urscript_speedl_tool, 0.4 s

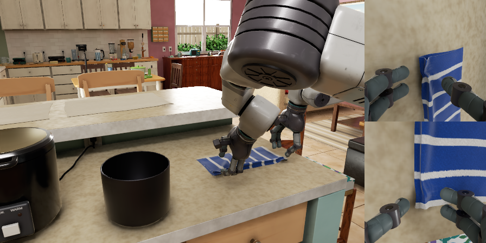R 346 379 922, -13 97 21, -42 -24 87, 36, tips 0 -27 146, 12 26 146, -12 26 147. L 125 365 788, -26 78 57, -19 -62 76, 38, tips 0 28 146, 12 -27 147, -12 -27 147. Camera 1341, 0 29 96, 100 2 0

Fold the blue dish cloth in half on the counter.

speedl(in_tool([-0.007, 0.006, 0.062, 0.32, -0.05, 0.04]), a=5) # right
rq_move(182) # right
set_thumb([0.000, 0.000, 0.000]) # right
set_index([0.000, 0.000, 0.000]) # right
set_middle([0.000, 0.000, 0.000]) # right
speedl(in_tool([0.000, 0.000, 0.000, 0.00, 0.00, 0.00]), a=5) # left
rq_move(178) # left
set_thumb([0.000, 0.000, 0.000]) # left
set_index([0.000, 0.000, 0.000]) # left
set_middle([0.000, 0.000, 0.000]) # left
